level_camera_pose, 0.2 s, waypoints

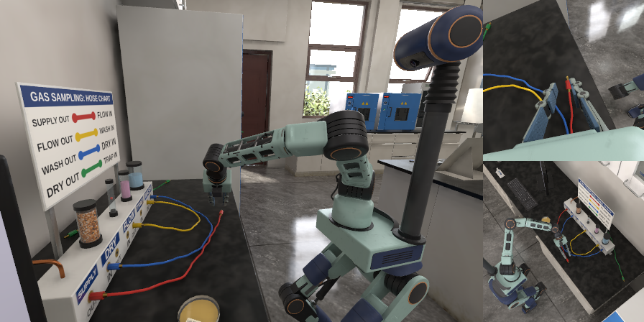R -84 382 832, -4 78 62, 100 1 6, 32. Base. Camera 456, 0 25 97, 100 -2 0
R479596458496578562600501506032 B500500500

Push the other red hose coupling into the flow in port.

R480602461502578562600501496032
